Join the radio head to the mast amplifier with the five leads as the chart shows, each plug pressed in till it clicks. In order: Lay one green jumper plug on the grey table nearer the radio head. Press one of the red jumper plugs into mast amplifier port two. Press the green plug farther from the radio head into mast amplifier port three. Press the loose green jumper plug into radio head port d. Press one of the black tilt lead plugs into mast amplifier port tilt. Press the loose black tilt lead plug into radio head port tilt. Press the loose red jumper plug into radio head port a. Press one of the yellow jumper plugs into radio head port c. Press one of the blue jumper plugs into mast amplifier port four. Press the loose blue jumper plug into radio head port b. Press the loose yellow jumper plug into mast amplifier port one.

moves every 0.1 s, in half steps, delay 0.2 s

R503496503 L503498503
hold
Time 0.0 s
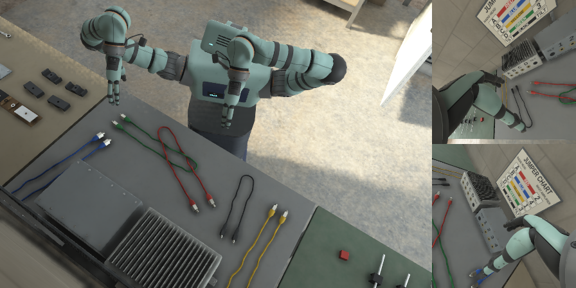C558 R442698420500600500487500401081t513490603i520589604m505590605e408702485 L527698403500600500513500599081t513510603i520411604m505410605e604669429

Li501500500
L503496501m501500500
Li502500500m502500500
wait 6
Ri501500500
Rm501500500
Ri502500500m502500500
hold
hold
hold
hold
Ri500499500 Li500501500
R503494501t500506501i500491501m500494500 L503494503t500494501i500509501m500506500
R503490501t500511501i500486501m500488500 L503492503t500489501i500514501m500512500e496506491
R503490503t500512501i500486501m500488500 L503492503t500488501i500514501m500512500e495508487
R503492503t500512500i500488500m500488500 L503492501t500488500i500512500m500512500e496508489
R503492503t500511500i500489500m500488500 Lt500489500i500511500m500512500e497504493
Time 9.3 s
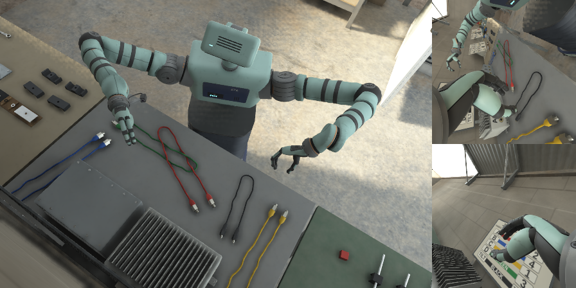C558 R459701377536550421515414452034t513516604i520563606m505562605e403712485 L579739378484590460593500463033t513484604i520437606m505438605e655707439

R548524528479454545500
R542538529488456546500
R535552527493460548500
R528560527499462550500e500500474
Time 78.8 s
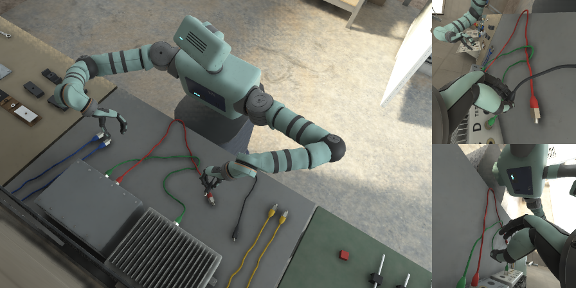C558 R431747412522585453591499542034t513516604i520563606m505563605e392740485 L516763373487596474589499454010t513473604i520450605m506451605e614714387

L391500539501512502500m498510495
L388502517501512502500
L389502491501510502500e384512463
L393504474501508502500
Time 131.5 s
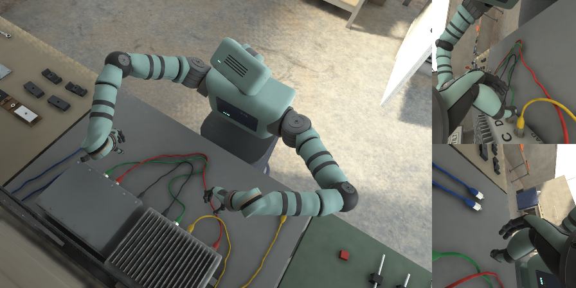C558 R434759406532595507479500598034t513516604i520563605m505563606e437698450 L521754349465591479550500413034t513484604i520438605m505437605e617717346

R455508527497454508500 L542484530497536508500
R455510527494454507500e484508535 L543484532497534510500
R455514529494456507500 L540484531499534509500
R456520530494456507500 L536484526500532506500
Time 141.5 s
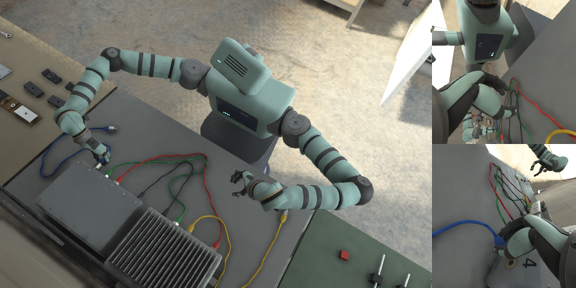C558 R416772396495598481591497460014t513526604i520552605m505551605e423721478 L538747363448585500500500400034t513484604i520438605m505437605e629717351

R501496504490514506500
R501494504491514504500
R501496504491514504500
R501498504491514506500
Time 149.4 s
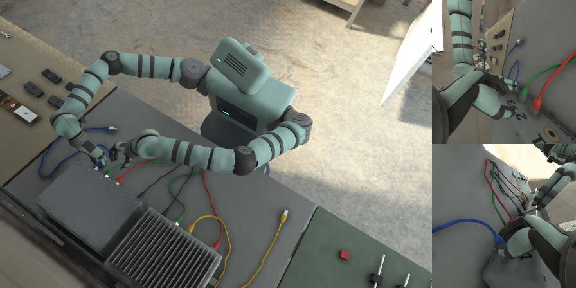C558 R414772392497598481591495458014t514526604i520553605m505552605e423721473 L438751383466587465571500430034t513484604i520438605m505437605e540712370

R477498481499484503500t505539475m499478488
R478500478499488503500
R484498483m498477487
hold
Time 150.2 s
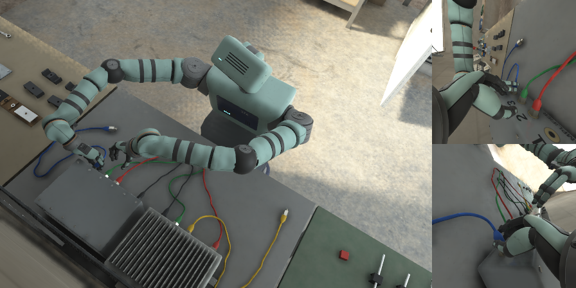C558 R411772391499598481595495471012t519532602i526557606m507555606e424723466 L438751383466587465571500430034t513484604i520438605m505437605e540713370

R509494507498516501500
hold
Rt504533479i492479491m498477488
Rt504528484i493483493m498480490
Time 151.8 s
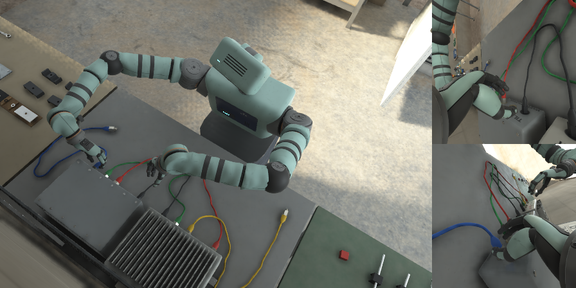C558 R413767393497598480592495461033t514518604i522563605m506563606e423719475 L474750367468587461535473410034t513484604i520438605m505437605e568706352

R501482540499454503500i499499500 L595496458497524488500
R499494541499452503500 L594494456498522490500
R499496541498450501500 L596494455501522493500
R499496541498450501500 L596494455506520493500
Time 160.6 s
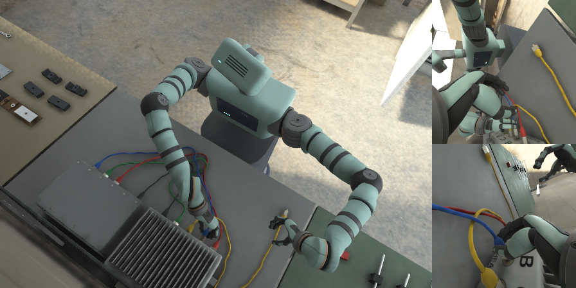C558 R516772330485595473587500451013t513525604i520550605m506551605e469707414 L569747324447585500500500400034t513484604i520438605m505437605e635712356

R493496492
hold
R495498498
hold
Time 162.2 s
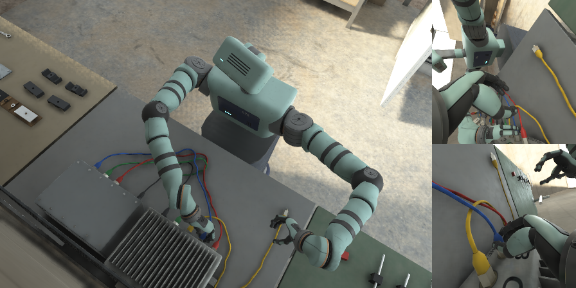C558 R513772327490595472594500466011t519530603i521555606m506552606e468717411 L569747324447585500500499400034t513484604i520438605m505437605e634712356

R500500506498524501500
R500498504498518501500
R497498503
hold
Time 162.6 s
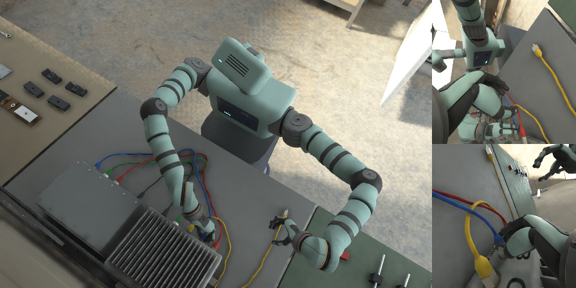C558 R513772328487595472590500456011t516529603i520554606m505553606e468712413 L569747324447585500500500400034t513484604i520438605m505437605e634712356

hold
Rt504532483i498481492m499481490 L500498506500508500500
R496496501t501512496i499493498m500493497 L504502511501518497500
Rt500499500i499501500m500501500 L508506514500528496500
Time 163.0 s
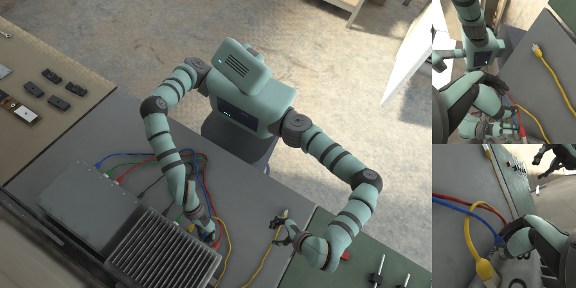C558 R513772328486595472588500453012t515529603i520553606m505553606e468710413 L569747324447585500499500400034t513484604i520438605m505437605e634712356

R497494503i499502500m500501500 L510508515499536496500
Rt500499500i499502500m500501500 L511508517498540494500e475490491
R499492503t500499500i499502500m500501500 L512508519498540494500
R501480508t499495499i499504499m500504499 L512510519498540494500
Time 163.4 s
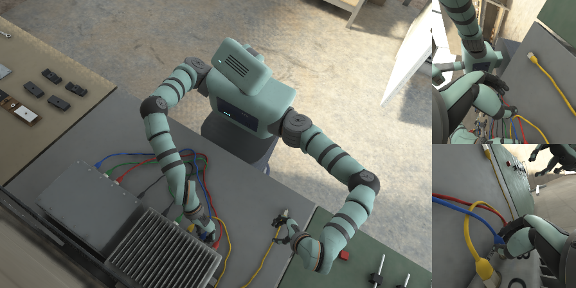C558 R513772328486595473588500453016t515527604i520556606m505555607e468710413 L571749327451586512476500403034t513484604i520438605m505437605e631711354

R501464514t498489500i499509499m500510499 L512510519498540494500
R489446532500496500500t498491500i500506499m500507499 L512508519498540494500
R471434552498488501500 L510508520496540495500
R444450570496482501500t499498501i501500500 L510508520497540497500e478476500
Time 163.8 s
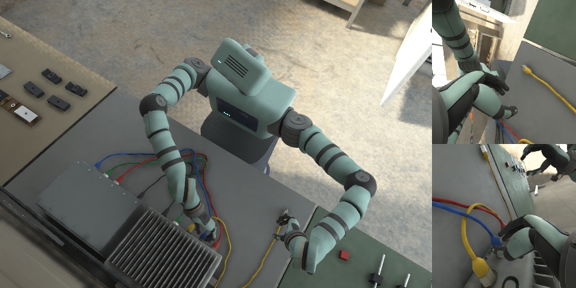C558 R513768329485595473588500453025t514522604i519560606m505559606e468707414 L574752330459588523451500413034t513484604i520438605m505437605e628710353

R421472583494478502500i501499500 L510510520497540497500e477472501
R412484587494476502500 L510510520496540495500
R410486588496474501500m500499500 L512510519496540495500
R412488587496474501500 L512510519495540498500
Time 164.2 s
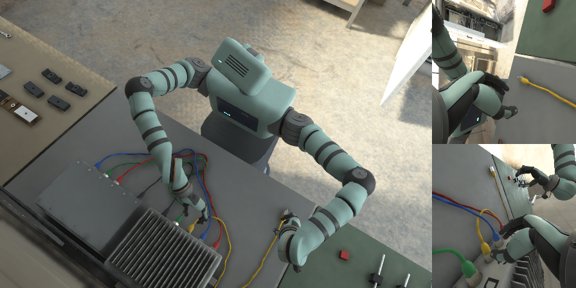C558 R502758342488594468593500464035t513516605i520563605m505563605e453700427 L577755334470590532427500432034t513484604i520438605m505437605e625705353

R412488587496474501500 L512508519495538498500
R412488587496474501500 L513506521495538498500
R410488588494476502500 L511504522495540498500
R410488588494476502500 L512502519495540498500
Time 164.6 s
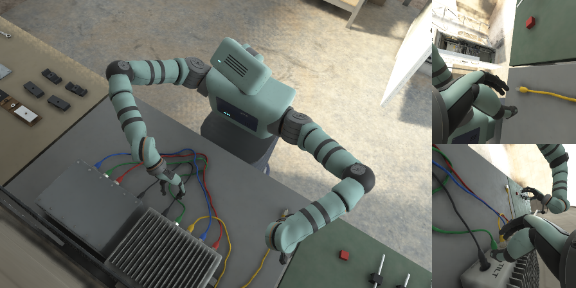C558 R480755362494592461599500484034t513516605i520563605m505562605e433705451 L580758338484592537408500461034t513484604i520438605m505437605e624701355

R412488587496474500500 L512502519496540500500
R412488587496474500500 L512504519496538500500
R412488587496474500500 L514506518496538500500
R411488585496474500500 L514508520496540500500
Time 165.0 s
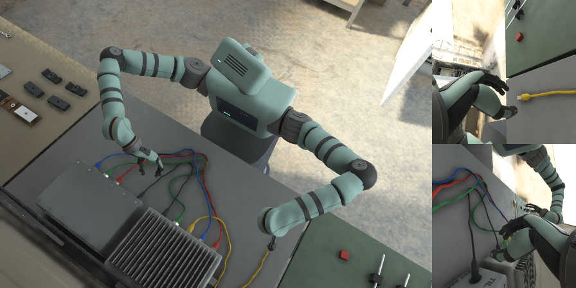C558 R463753378500590456600500501034t513516605i520563605m505562605e427708467 L583759342495593537401500487034t513484604i520438605m505437605e624699356

R411488585496474500500 L513510521496540500500
R411488585496476500500 L512514519496538501500
R411486585496476500500e503500533 L514520518494538502500
R414488582497476499500e504496522 L514530518494536502500
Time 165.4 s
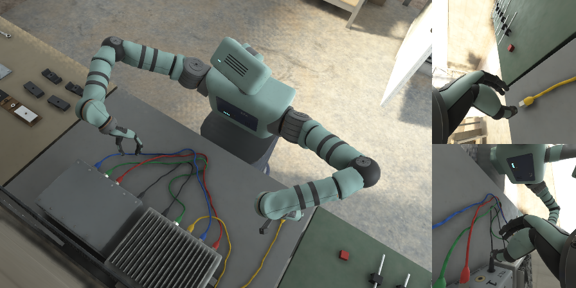C558 R443750397510588453598500520034t513516605i520563605m505562605e425711482 L586762346506594533402500517034t513484604i520438605m505437605e627698358

R423488576497476499500 L512536514496530501500
R442490555497482499500 L508530510498518501500
R465494536498490501500 L504520505
R483496517 L503510501
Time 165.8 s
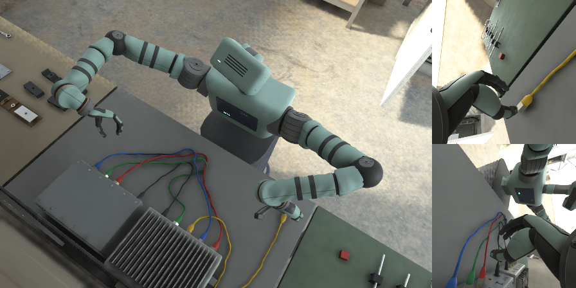C558 R423748416520585452592500539034t513516605i520563605m505562605e426711490 L588769349514595527411500545034t513484604i520438605m505437605e630701358

R496496506
L503498501500500500500
hold
hold
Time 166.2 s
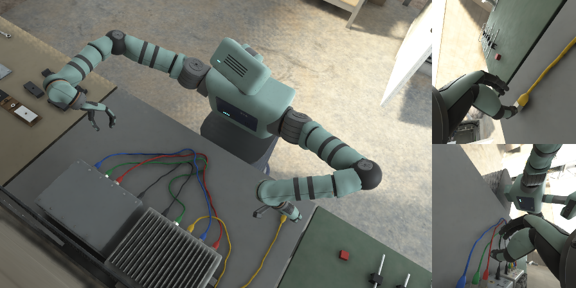C558 R419748419521585452591500541034t513516605i520563605m505562605e426711490 L589772349514595527411500546034t513484604i520438605m505437605e630702357

hold
R503496501500498500500 L503496501
L504496500
R504498500
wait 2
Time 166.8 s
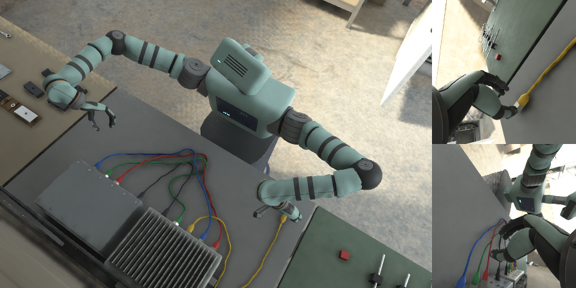C558 R420747419522585452591500542034t513516605i520563605m505562605e426711490 L589771349514595527411500546034t513484604i520438605m505437605e630702358

hold
L501522502t500496500i500505500m500505500
L500544504499502503500
L501544504t500496500i500505500m500505500
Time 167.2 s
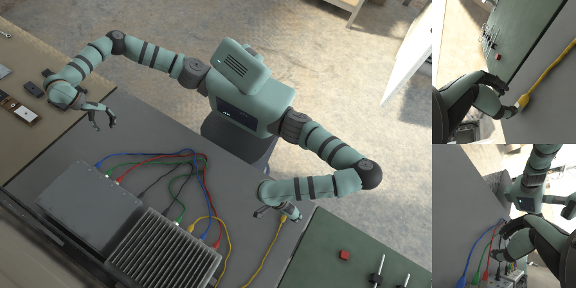C558 R420748419522585452591500542034t513516605i520563605m505562605e426711490 L589774349514595527411500546033t513484604i520439605m505438605e629703357

L503534501t500496500i500505500m500505500
L503520501i500505500m500505500
L501510502t500497500i500505500m500505500
Lt500497500i500505500m500505500
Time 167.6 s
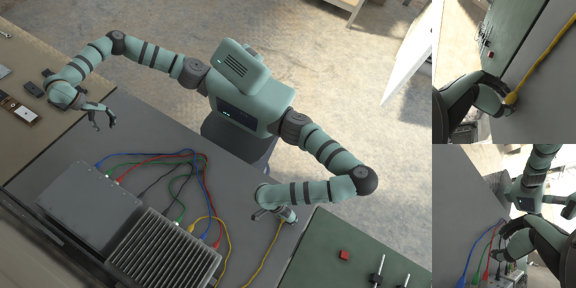C558 R420748418522585452591500542034t513516605i520563605m505562605e426711490 L589782349513596526411500546022t513479604i520444605m505444605e628706355

Lt500497500i500505500m500505500
Lt500501500i500505500m500503500
Lt500499500i499501500m500501500
Lt501491498i499503498m500503498
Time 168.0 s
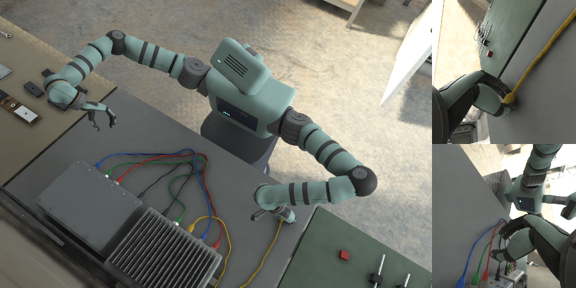C558 R420748419522585452591500542034t513516605i520563605m505562605e426711490 L589782350513596526411500546016t513478604i520449606m505449606e627706354

Lt502483495i499506497m499506496
Lt502480494i499508497m499508496
Lt501487496i499506498m500506497
Lt501488497m500505498
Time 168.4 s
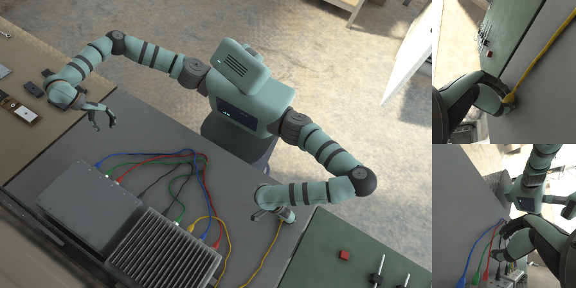C558 R420748418522585452591500542034t513516605i520563605m505562605e426711490 L588782350513596526411500546014t513476604i520450605m505450605e627706354

hold
hold
L503480501
L501458502500498500500
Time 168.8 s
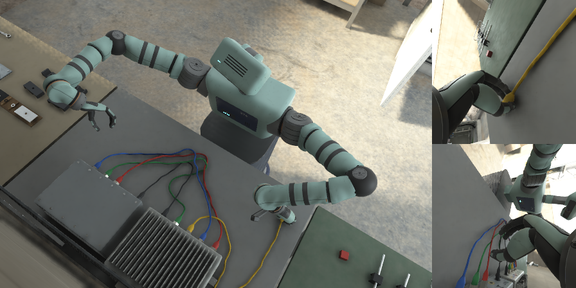C558 R420748419522585452591500542034t513516605i520563605m505562605e426711490 L588782350513596526411500546014t513476604i520450605m505450605e627706354

L489434511500488500500
L474422521500478500500
L459434532502466499500t501486496i499507498m500506498
R501498502 L448452538502456499500t501484495i498508498m500507497
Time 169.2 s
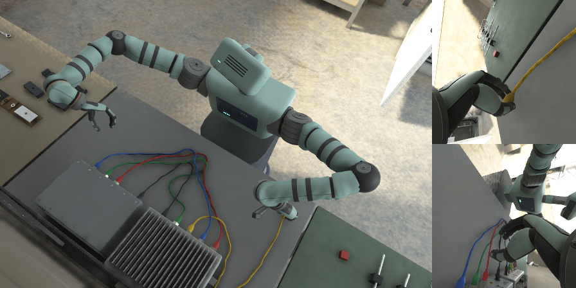C558 R420748419522585452591500542034t513516605i520563605m505562605e426711490 L587772351511596527409499541014t513476604i520450605m505450605e629703356

L444464542502452499500t501482494i498509497m500508496
L444470544500452500500
L446476543500452500500t501481494i499510497m499509497
L447480545502452499500
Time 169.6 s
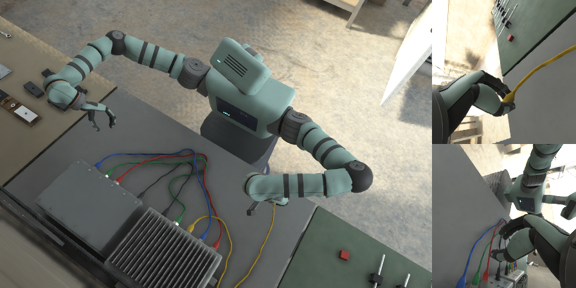C558 R420748419522585452591500542034t513516605i520563605m505562605e426711490 L574762359502596529400500509013t513476604i520450605m506450605e621700354

L445484546503452501500
L445488546501452502500
L448490547500452500500
L448492549503452501500
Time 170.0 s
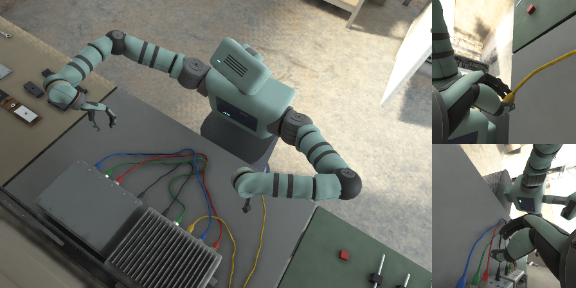C558 R420748419522585452591500542034t513516605i520563605m505562605e426711490 L560758370491596527405500469013t512476604i521451606m505450606e612705349

L446492548503452501500e474516489
L445494546501452502500
L443496546501450502500
L445496546503450501500
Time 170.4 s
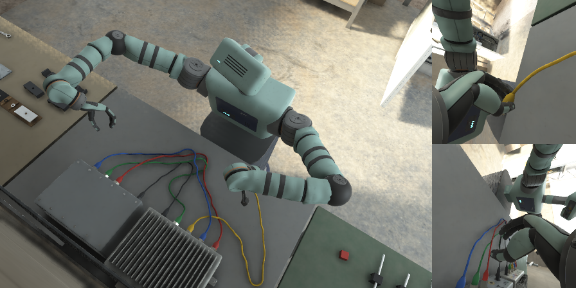C558 R420748419522585452591500542034t513516605i520563605m505562605e426711490 L547757379482596522421500438013t512476604i521451606m505449606e606709346

L444498544503452501500
L442498543501452502500
L442498543501450502500t503481493i497509496m499510495
L441498541501450502500
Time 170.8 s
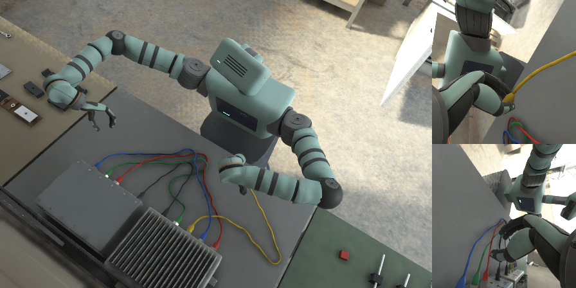C558 R420748419522585452591500542034t513516605i520563605m505562605e426711490 L534756388475596515449500414013t512476604i521451606m505449606e600711345

L439500535501452502500
L435502532501452502500
L432502529501452504500
L431502526501452504500e458488508
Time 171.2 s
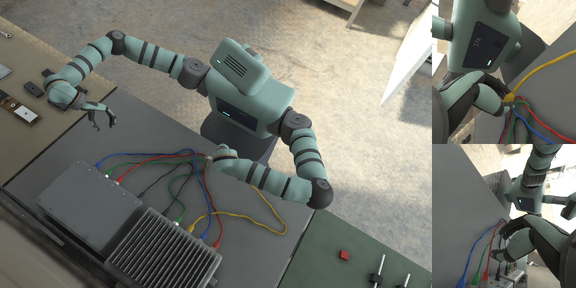C558 R420748419522585452591500542034t513516605i520563605m505562605e426711490 L520757396472596504483499402013t513476604i520450605m505450605e592711345

L429502522501450502500
L426502519501450502500
L419506509501452502500
L410508495501452504500
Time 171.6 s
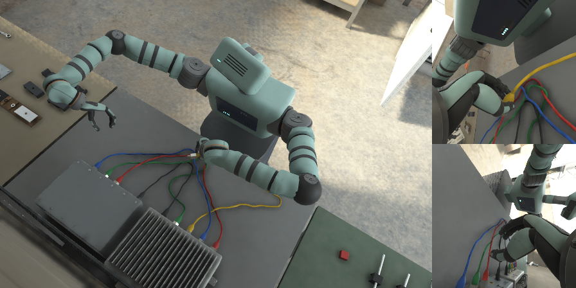C558 R420748419522585452591500542034t513516605i520563605m505562605e426710490 L503758400472596494519499402013t513476604i520450605m505450605e582707347

L400510476500454504500
L394512461499456503500
L393512453499456503500
L393512453499458503500
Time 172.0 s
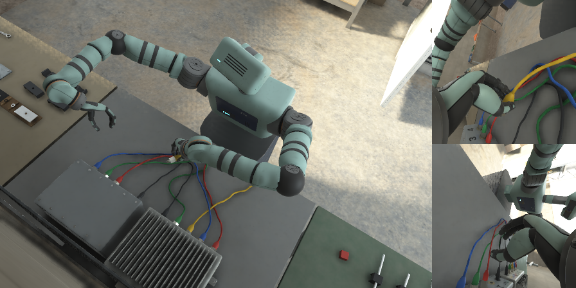C558 R420748419522585452591500542034t513516605i520563605m505562605e426710490 L482760395475596485551500414013t513476604i520450605m505450605e568704353

L396516451499460503500t501482494m500509496
L403520453499462503500
L423530458499472503500
L446538463499482503500
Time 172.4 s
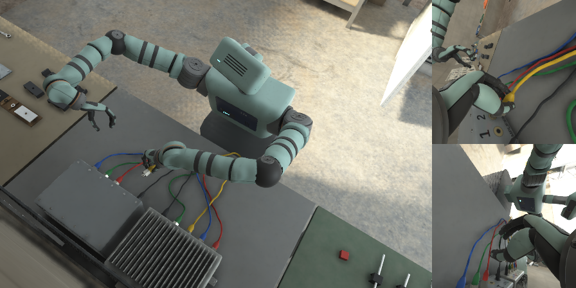C558 R420748419522585452591500542034t513516605i520563605m505562605e426710490 L461764385481596479572499430013t513476604i520450605m505450605e557706358

L473532474499490503500
L490520485
L498508494t501484495i499509497m500508497
L502500499499500503500t501487497i499507498m500506498
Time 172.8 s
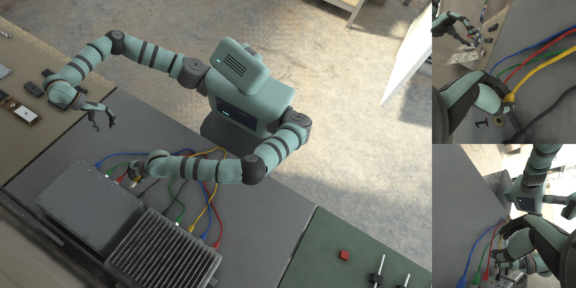C558 R419748419522585452591500542034t513516605i520563605m505562605e426710490 L451771378483596477579499439013t512476604i519450605m505450605e547712363

L503498501
Lt501487496
L502498499500498500500t501486496
L495498493504496499500
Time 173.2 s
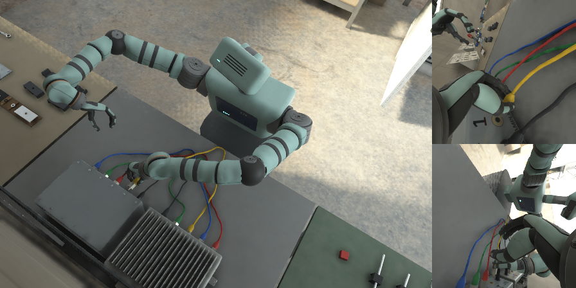C558 R420748419522585452591500542034t513516605i520563605m505562605e426710490 L450772377482595476579500439014t512476604i520450606m505450606e547714363

L487498488507494495500
L489500489m500507497
L494498491t501484495i499508497m500508496
L497496493t501486496m500507497
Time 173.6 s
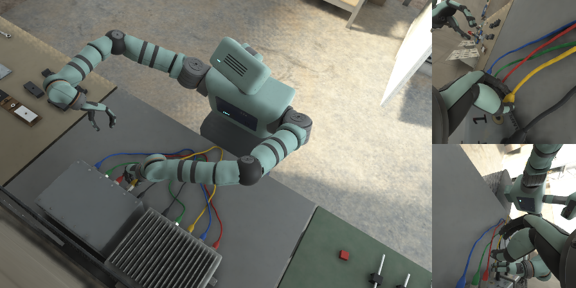C558 R420748419522585452591500542034t513516605i520563605m505562605e426710490 L448772375485597479581500442014t512476604i520450606m505450606e545715364

L499496492i499507498
L499496492
L496496489
Lt501484495i498508497m499508497
